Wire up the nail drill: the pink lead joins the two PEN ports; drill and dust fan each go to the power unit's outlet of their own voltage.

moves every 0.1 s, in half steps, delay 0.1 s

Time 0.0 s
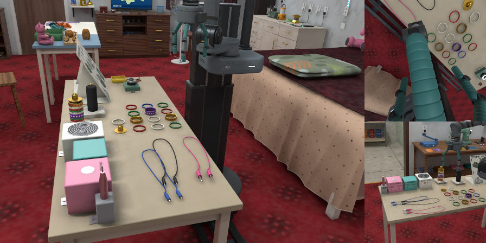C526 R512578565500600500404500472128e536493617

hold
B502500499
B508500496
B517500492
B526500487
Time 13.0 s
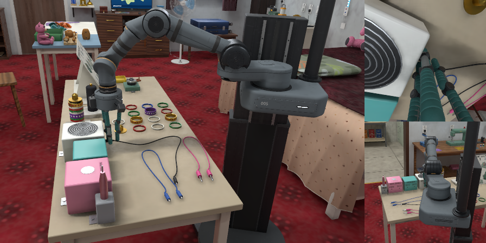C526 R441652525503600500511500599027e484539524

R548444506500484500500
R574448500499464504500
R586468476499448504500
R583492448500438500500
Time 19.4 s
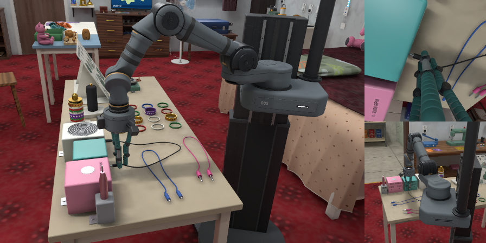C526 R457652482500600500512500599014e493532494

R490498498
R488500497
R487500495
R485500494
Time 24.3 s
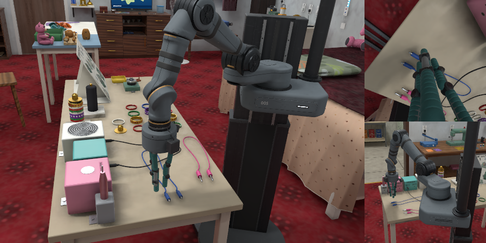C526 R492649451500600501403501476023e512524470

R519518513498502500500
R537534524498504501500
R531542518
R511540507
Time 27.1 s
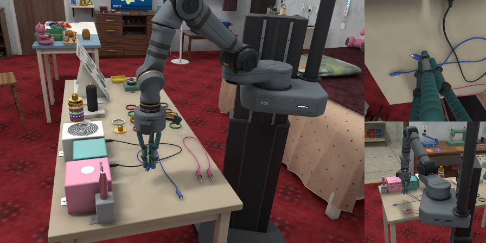C526 R483647475500600499419501559014e504520488

R458502562500568500500
R457502566502568500500
R451504566502568500500
R439510557500566500500
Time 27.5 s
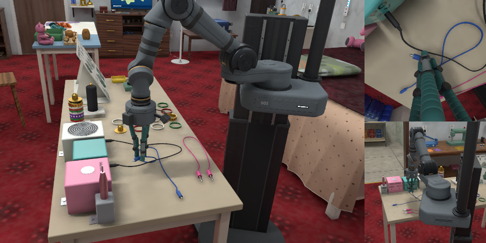C526 R473648491500600499465501594014e498522498

R427516546500560500500
R431520522502538500500
R445518499501516502500
R471510491
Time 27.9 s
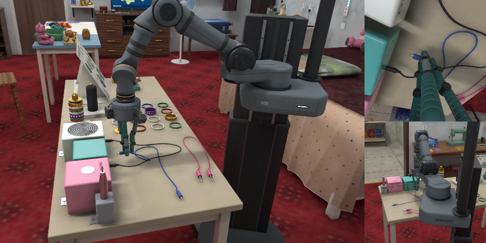C526 R461650500501600499504501600014e491529506

hold
hold
hold
R498500500
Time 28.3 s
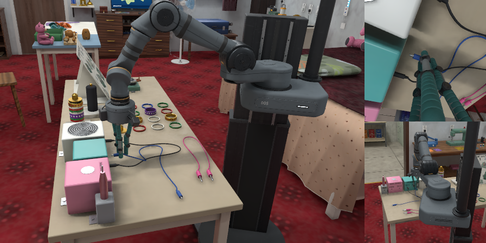C526 R455652499500600500508500600014e490531505

R494500499
R492500498
R493500496500502500500
R491500496
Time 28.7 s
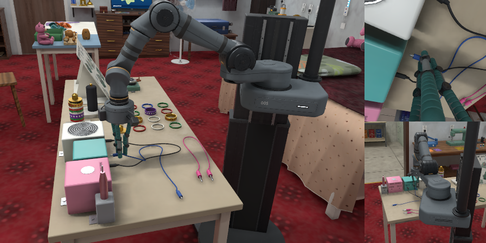C526 R454652499500600500508500600014e490532505

R491502496
R490500498
R490500498
R488500497
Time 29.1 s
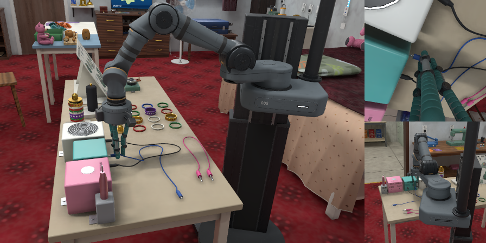C526 R452652499500600500508500600014e489533505

R489500495
R489500495
R485500494
R483500494
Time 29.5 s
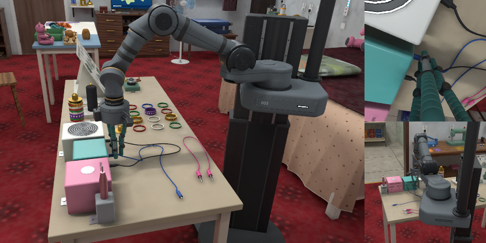C526 R451652498501600500509500600014e489535505

R479500493
R477502492
R473502491
R473502491
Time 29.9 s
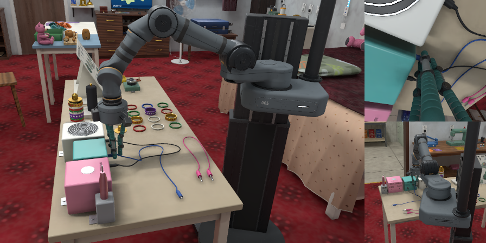C526 R450652498502600500509499600014e488536504

R471500491
R467502490
R462502489
R496504499500500500500
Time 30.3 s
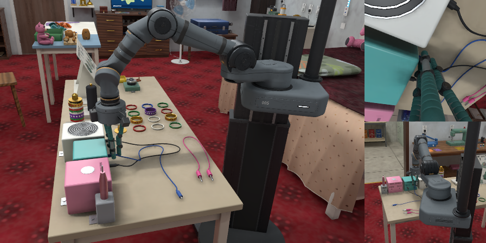C526 R449652498503600501510499600014e487538504

hold
hold
hold
hold
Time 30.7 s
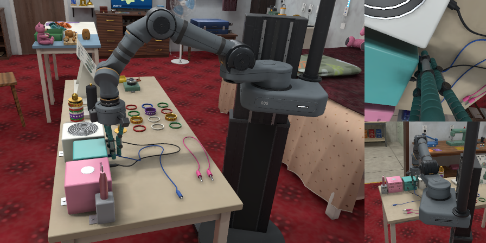C526 R449652498504600501510499600014e487537504

hold
R500502500
R504502501
hold
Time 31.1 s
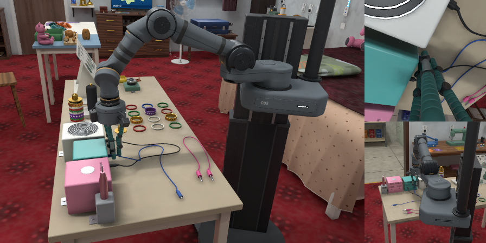C526 R449652498503600501510499600014e487537504

hold
R504502501500500498512
hold
hold
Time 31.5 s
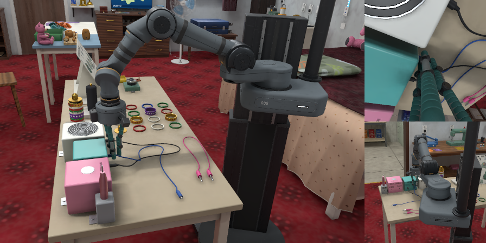C526 R449652498503600501510499600016e488537504

hold
hold
hold
R502494500
R512470503
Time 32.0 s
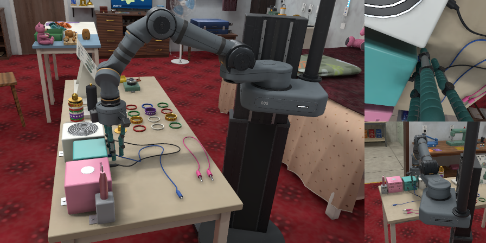C526 R450653498504600501510499600026e487537504

R525446506500496502500
R550442504499474504497
R575454496499448504500
R578476474500434502500
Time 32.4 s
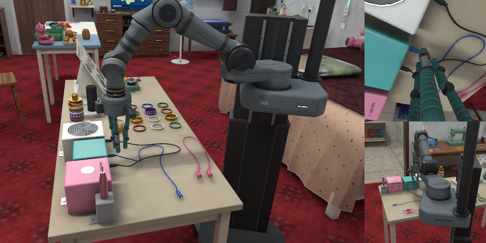C526 R455643499502600500502500600026e493526505

R571498454500432500500
R561510445500432498500
R553514443500432498500
R549512444500432498500
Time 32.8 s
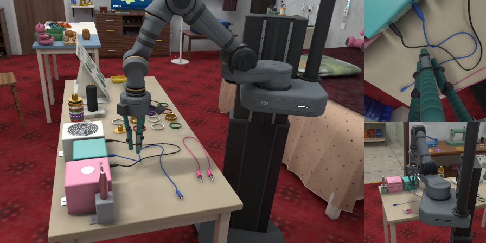C526 R471641490500600500453500588023e501518499

R548512446500434498500
R550514446500432500500
R550514446500432500500
R551512445500432498500
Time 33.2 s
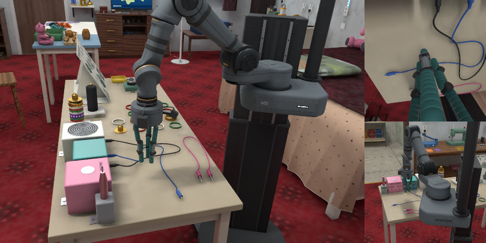C526 R482644478500600500415500553023e505518489

R554512441500434498500
R557516436498434500500
R559516434498438500500
R551512445500450500500
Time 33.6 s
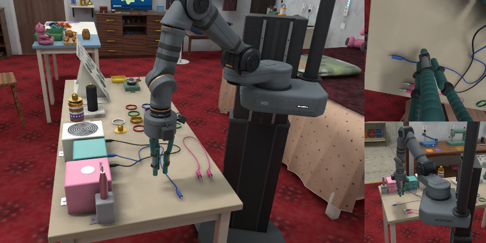C526 R493647465500600500400500505023e511519478

R537508458500466500500
R520506478500484498500
R506502493499496498500
hold
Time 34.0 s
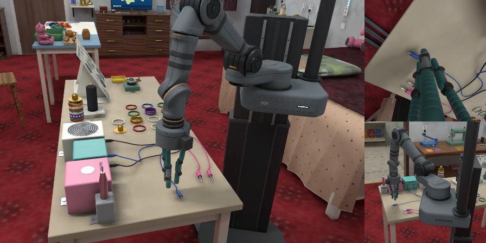C526 R501649456500600501403500478023e516520469

hold
R522518510500500500500
R539536518
R530542513
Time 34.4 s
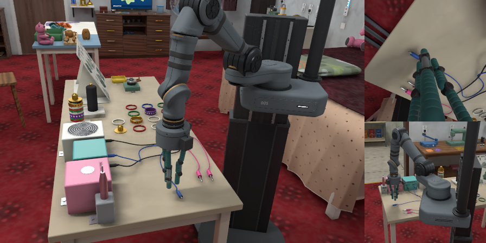C526 R503651457501600500403501477023e516521469

R509540504500500502500
R500532502
R500522500
R500510500
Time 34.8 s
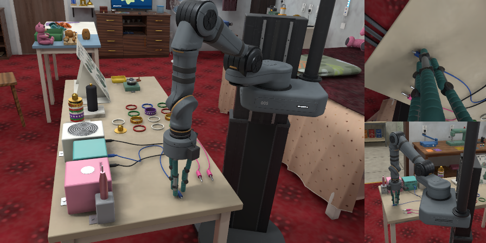C526 R507659458500600500403500477023e514527465

hold
hold
R500500500500500500476
hold
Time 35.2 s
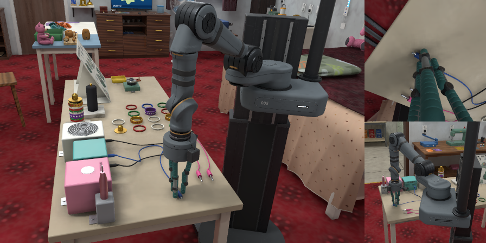C526 R507660458500600500403500477023e513529464

hold
hold
hold
hold
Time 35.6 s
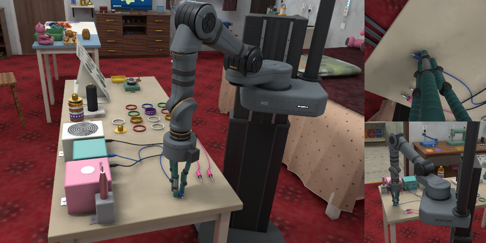C526 R507660458500600500403500477016e513529464

hold
hold
R500472500500508500500
R498444501500518500500
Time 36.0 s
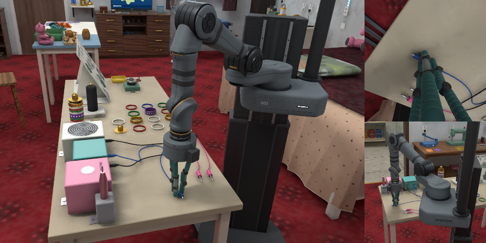C526 R507660458500600500403500477015e513529464

R486438505500538500500
R475448508500556498500
R460468511500564498500
R453486513500566498500
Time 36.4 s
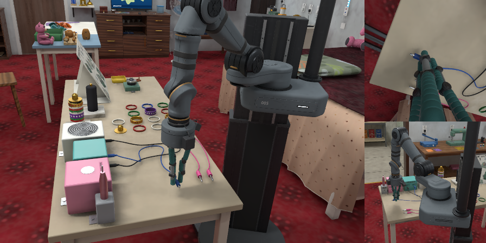C526 R504648459500600500400500504015e517518471

R451498515500566500500
R453502515501566502500
R453504515501566502500
R455504514500564500500
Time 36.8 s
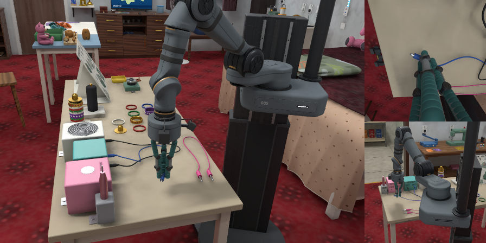C526 R494647462501600500415500552015e512519475

R455502514500564500500
R453502515500566502500
R452504513500566502500
R448508510500564502500
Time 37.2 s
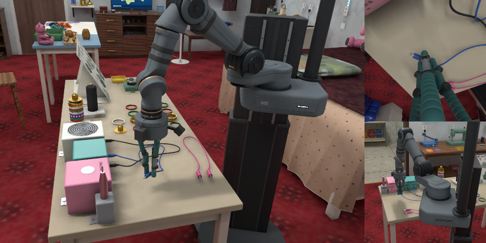C526 R484648466501600500450500586015e508522479

R441512504500564500500
R436514499500562500500
R442516494500540502500
R453516490500516502500
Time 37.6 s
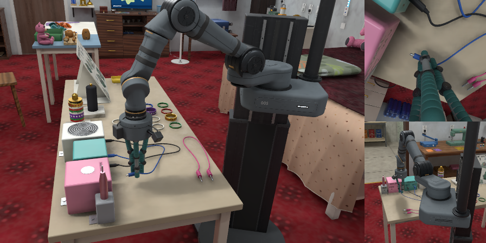C526 R472650467501600500496500600015e502528481

R473510491500504502500
R491502496
hold
hold
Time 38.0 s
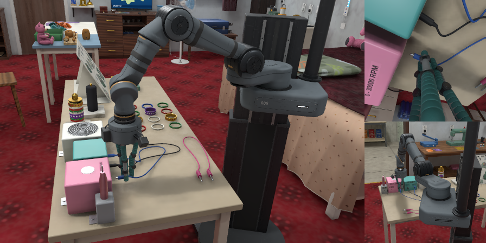C526 R465652466501600500504500600015e499533481

R500500500
R496500499
R492500498500502500500
R491500496
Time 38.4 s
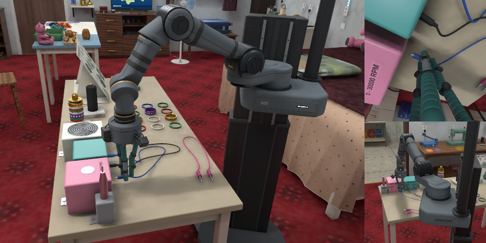C526 R465652466500600500504500600015e499533481

R491500496500502500500
R492500498
R490500498
R490500498
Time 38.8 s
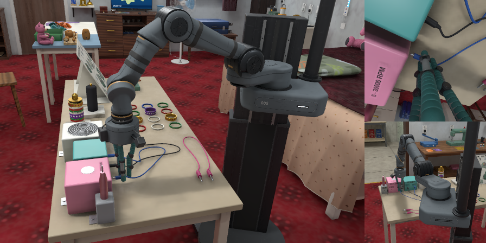C526 R463652465500600500505500600015e498534481

R490500498
R488500497
R489500495
R485500494500500502500
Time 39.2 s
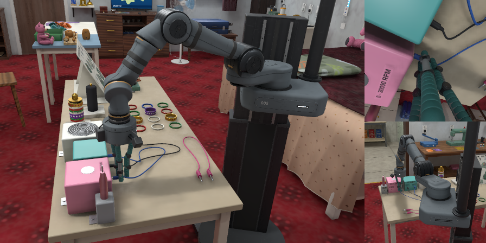C526 R461652464501600500505500600015e497536481

R483500494
R479500493
R477500492
R473502491
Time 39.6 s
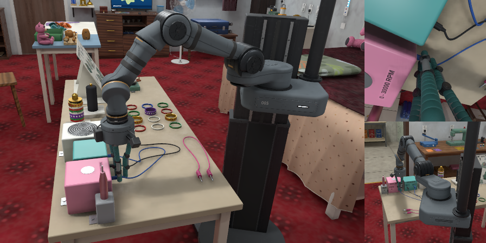C526 R460652464502600501506499600015e497537480

R471502491
R473500491
R469500490
R464500489
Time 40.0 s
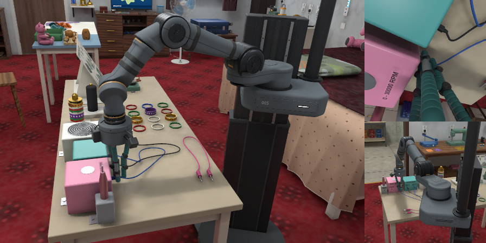C526 R459652464503600501506499600015e496539480

R496504499500500500500
hold
hold
hold
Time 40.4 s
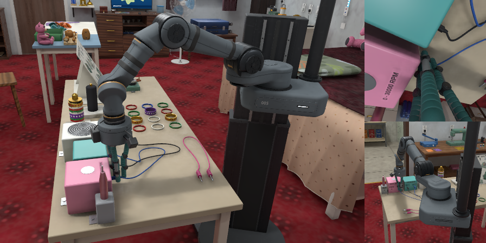C526 R459652464503600501506499600015e496538481

hold
hold
R500504500
R504504501
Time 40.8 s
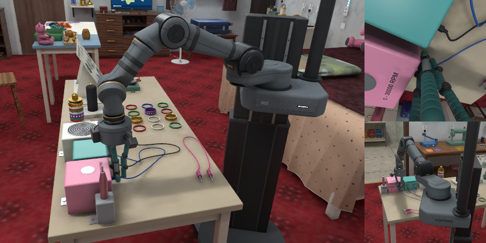C526 R459652464503600501506499600015e496539481

hold
R504502501
hold
hold
R504502501500500498512
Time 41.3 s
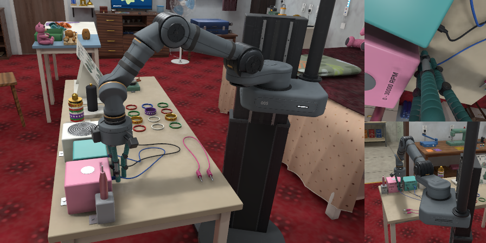C526 R459652464502600501506499600015e496538481

hold
R504502501
hold
R506486501
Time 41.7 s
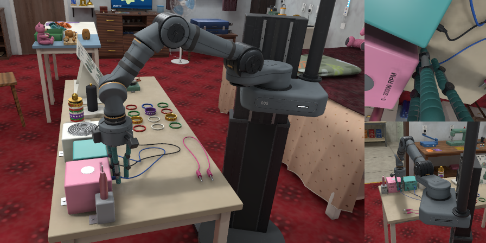C526 R460652464503600501506499600027e496538480

R516458504
R536442511500486502500
R565444522499460504500
R582462528499442504500
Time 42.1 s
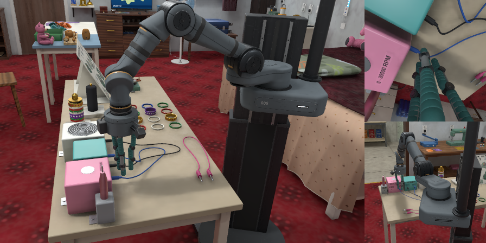C526 R465644466502600501497499600027e500530482

R583488531500436500500
R579506530500432498500
R573512530500432498500
R571514530500434498500
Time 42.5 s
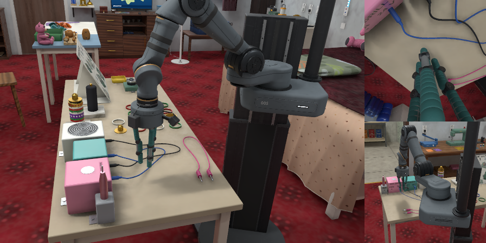C526 R483641472500600500450500587027e509517484

R571516530500434498500
R571516528502432499500
R571516528502432499500
R562514524500444498500
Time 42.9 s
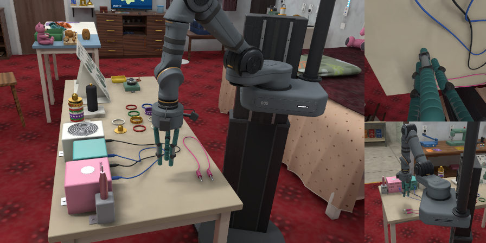C526 R498645478500600500414500551027e512514485

R545510519500464498500
R530506513500478498500
R524506510500482498500
R524506510502482499500
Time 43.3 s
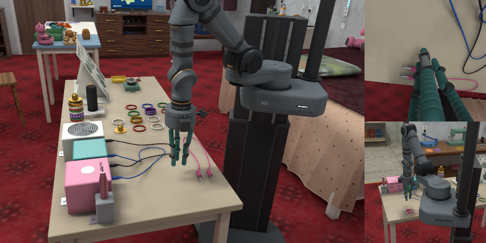C526 R507646481500600500404500527027e512514484

R524506510502482500500e502504499
R526506511500482500500e510506502
R534506514499480498500e522506512
R543510517499476498500
